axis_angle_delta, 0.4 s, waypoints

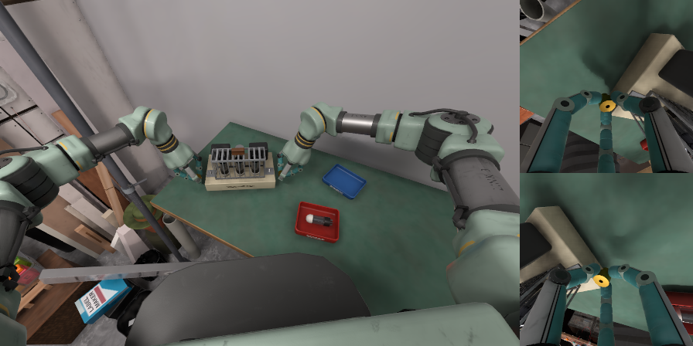R 548 -141 53, 1 30 -95, -89 -43 -15, 19, tips 0 -19 147, 10 6 145, -19 11 146. L 566 170 55, -2 -29 -96, 84 -52 15, 20, tips 0 16 147, 13 -9 146, -18 -11 147. Base. Head -6 50. Camera 95 -3 608, 64 -7 -77, -11 -99 0

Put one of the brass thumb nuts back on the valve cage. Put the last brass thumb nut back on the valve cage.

right position: 2.2 3.8 3.6; rotation: 0.97 0.23 0.00 2.0; gripper: 0.4; thumb: 0.0 0.8 -0.3; index: -0.5 -0.5 -0.3; middle: 0.7 -0.6 -0.4
left position: 1.8 -4.1 4.0; rotation: -0.54 0.65 -0.54 0.9; gripper: 0.5; thumb: 0.0 -1.0 -0.4; index: -0.9 0.4 -0.5; middle: 1.2 0.9 -0.6
base: 0.0 0.0 0.0
